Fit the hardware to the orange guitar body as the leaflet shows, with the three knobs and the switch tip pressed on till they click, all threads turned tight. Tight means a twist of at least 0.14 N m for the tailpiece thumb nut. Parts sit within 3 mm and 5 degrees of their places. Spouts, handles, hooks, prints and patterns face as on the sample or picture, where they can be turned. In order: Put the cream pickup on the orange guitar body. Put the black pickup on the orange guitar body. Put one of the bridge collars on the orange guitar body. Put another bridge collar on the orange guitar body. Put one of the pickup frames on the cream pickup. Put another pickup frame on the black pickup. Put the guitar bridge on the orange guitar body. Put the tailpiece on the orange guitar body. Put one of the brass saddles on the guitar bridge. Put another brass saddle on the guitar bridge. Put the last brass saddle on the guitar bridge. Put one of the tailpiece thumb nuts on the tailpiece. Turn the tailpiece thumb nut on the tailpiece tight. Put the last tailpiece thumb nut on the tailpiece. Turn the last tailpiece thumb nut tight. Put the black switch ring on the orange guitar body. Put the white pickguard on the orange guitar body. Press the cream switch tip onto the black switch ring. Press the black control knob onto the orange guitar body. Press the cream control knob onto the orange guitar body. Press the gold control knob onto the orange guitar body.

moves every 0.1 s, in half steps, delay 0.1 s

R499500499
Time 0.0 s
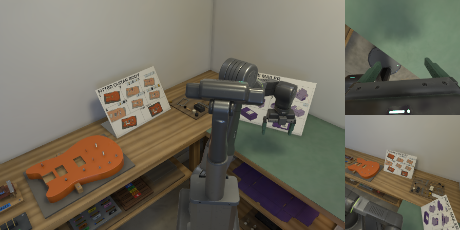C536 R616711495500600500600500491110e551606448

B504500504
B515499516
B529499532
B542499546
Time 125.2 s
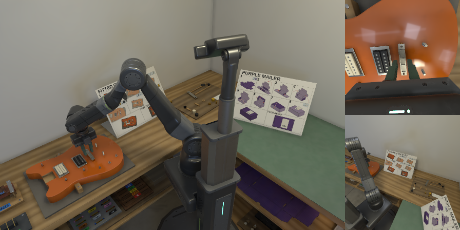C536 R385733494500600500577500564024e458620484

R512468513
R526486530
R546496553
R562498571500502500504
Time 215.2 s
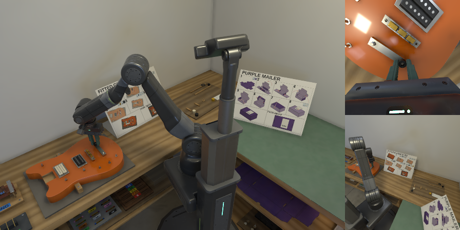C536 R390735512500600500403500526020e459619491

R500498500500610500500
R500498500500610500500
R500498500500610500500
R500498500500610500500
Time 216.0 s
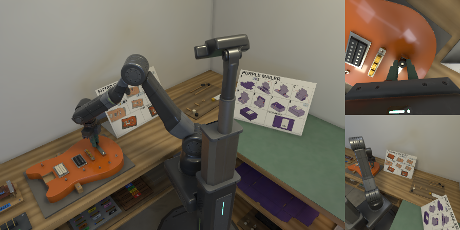C536 R390735511501600500535500594020e459619491

R500498503501610501500
R500498503501610501500
R500498503501610501500
R500498503501610501500
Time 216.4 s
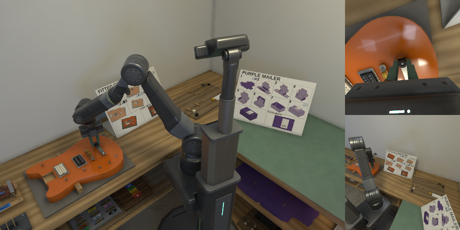C536 R390736511500600500593500537020e459619491

R500498503500610500500
R501498501500610500500
R501498501501610501500
R503498503501610499500
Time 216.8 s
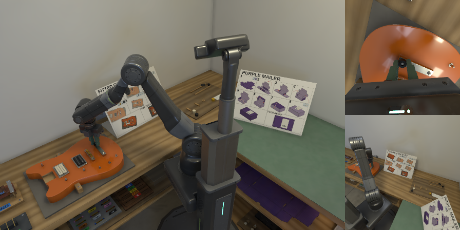C536 R389736511500600499590500456020e459619491

R503498503501610499500
R503498503500594500500
R503498503501570501500
R503498503500540500500
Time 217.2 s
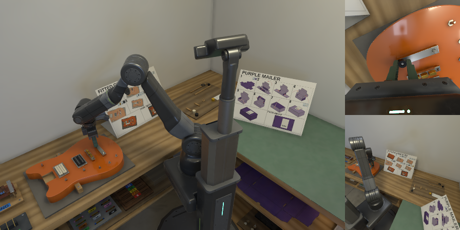C536 R389736511500600500533499406020e459619491

R503498500500516500500
hold
hold
R504498501500498500510
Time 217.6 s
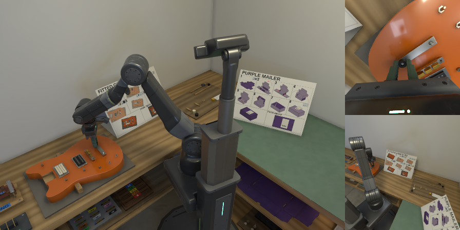C536 R389736511500600500514500401020e459619491

R504498501500498500508
hold
hold
R500498500
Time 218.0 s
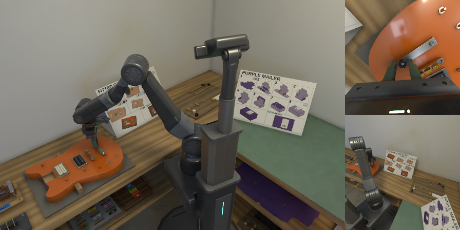C536 R390736512500600500515500401028e459619491

R500498500500480500500
R501498499500454500500
R503498500500428500500
R503500500500404500500
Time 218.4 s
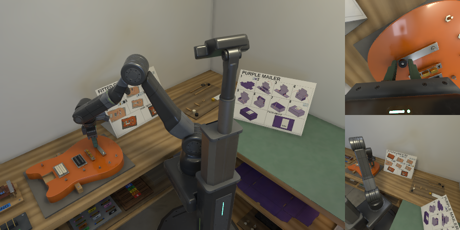C536 R389735511500600500538500407028e459619491

R503500500500392500500
R503498500500390500500
R503498500500390500500
R500498500500390500500
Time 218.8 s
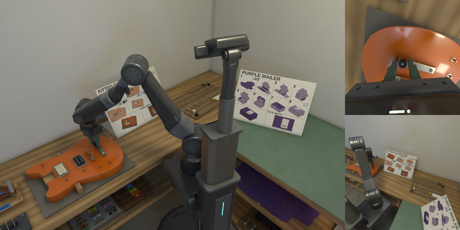C536 R390735512500600500593500463028e459619491

R500498500500390500500
R503500500500390500500
R503500500499390501500
R503498500499390501500
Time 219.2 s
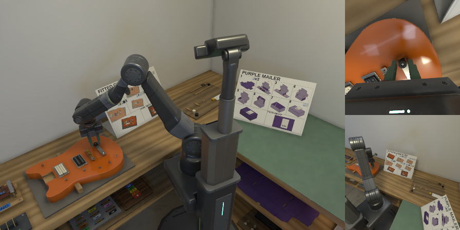C536 R390736511500600500590500544028e459619491

R503498500500390500500
R503498500500390500500
R500498500500390500500
R500498500500390500500
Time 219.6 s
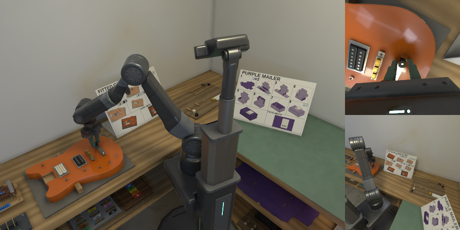C536 R390735511500600500528500596028e459619491

R503500500500390500500
R503500500500390500500
R503498500500390500500
R503498500500390500500
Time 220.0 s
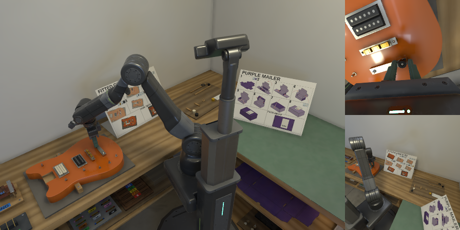C536 R389736512500600500447500585028e459619491

R503498500500390500500
R501498501500390500500
R500498500500390500500
R501500499500390500500
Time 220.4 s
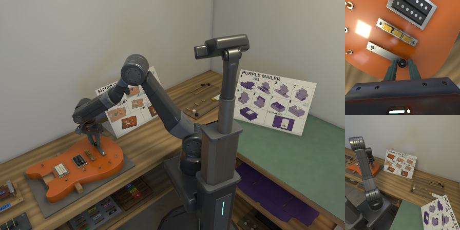C536 R389735512501600500402501518028e459619491

R503500500499390501500
R503498500499390501500
R503498500500390500500
R503498500500392500500
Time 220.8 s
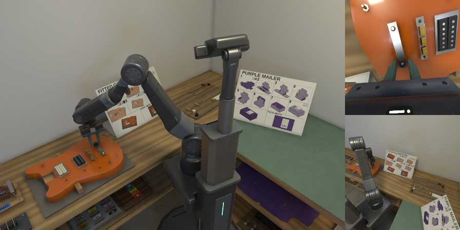C536 R389735511500600500421500439028e459619491

R501498501500408500500
R501498501500430500500
R501500499500458500500
hold
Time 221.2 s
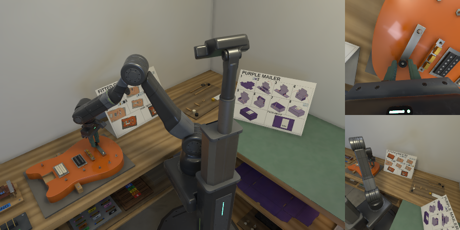C536 R389735512501600500471500404028e459619491

R503498500
R503498500499500501472
hold
hold
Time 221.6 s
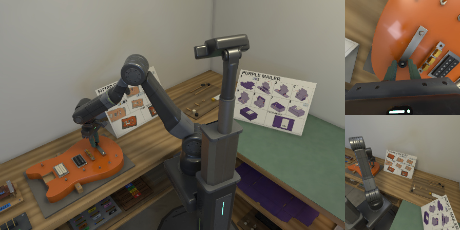C536 R389735511500600500474500403028e459619491

hold
R501498501500502500500
R501498501500520500500
R501498501501544501500
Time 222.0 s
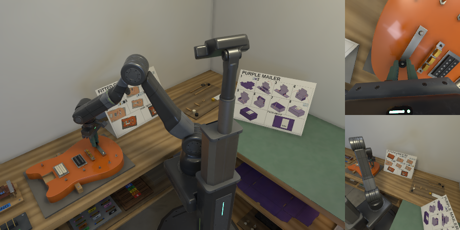C536 R389735511500600500472500404018e459619491

R501498501501574501500
R501498501500596500500
R501498501500606500500
R501498501501610499500
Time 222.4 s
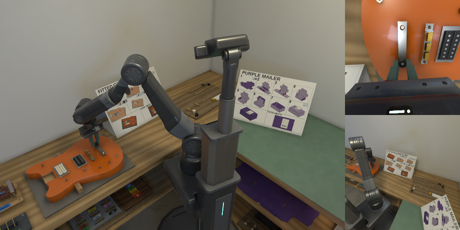C536 R390736511500600500423500437018e459619491

R501498501501610499500
R501498501500610500500
R500498500500610500500
R500498500500610500500
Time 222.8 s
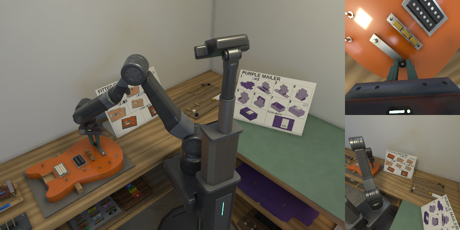C536 R390736511500600500401500515018e459619491

R500498500500610500500
R500498500500610500500
R500498500500610500500
R500498500500610500500
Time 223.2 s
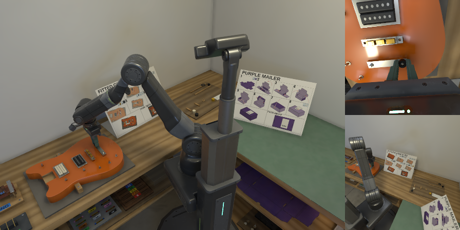C536 R390736511500600500445500583018e459619491

R500498500500610500500
R501498501500610500500
R501498501500610500500
R501498501500612500500
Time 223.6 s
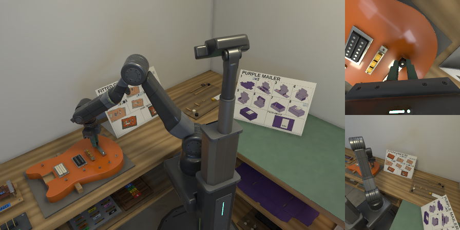C536 R390736511500600500524500597018e459619491

R501498501500612500500
R501498501501610499500
R501498501501610499500
R501498501500610500500
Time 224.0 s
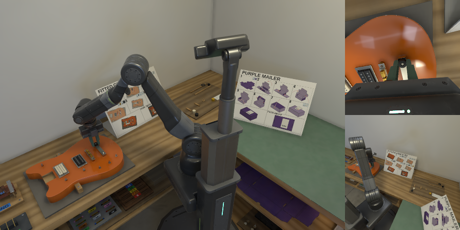C536 R390736511500600500588500547018e459619491

R501498501500610500500
R501498501500610500500
R501498501500610500500
R501498501500610500500
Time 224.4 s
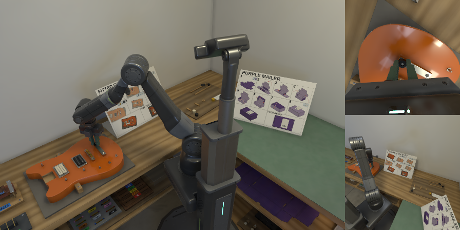C536 R390736511500600500594500466018e459619491

R501498501501610499500
R501498501501608499500
R501498501500592500500
R501498501501570501500
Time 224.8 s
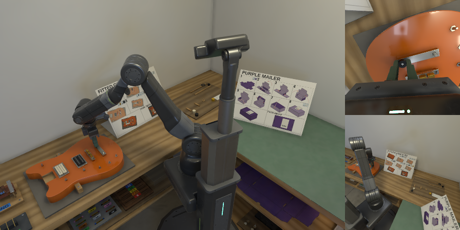C536 R389736511500600500540500408018e459619491

R501498501501542501500
hold
hold
R501498501500500500510
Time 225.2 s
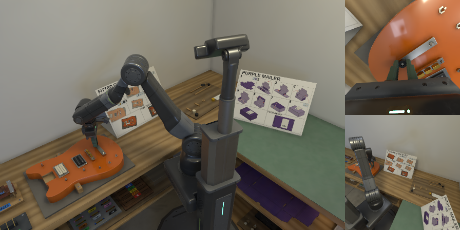C536 R389736511500600500515500401018e459619491

hold
hold
hold
R503498500500498500500
R503500500500480500500
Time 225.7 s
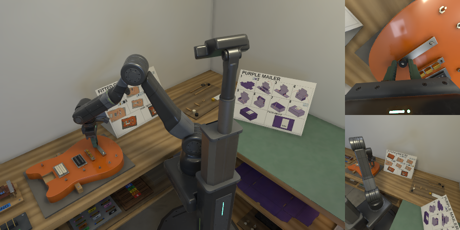C536 R389736512500600500515500401028e459619491

R503500500500456500500
R503498500500428500500
R501498499500404500500
R501498499500392500500
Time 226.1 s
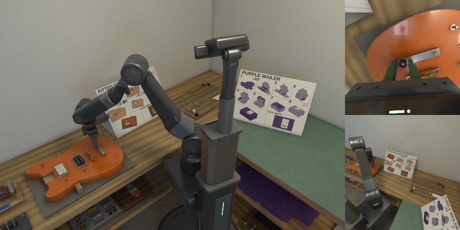C536 R389736512500600500554500416028e459619491

R503500500500390500500
R503500500499390501500
R503498500499390501500
R501498501500390500500
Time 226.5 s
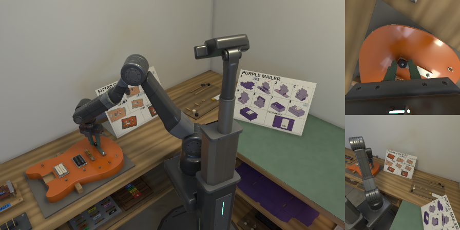C536 R389736511500600500599500483028e459619491

R501498501500390500500
R501498499500390500500
R501498499500390500500
R503498500500390500500
